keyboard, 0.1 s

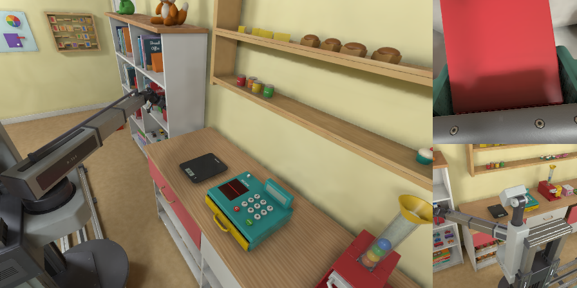R -310 639 1371, 58 70 42, -58 0 81, 94. Base. Camera 1457, 4 56 83, 100 -7 0

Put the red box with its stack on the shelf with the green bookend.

> a2 s2
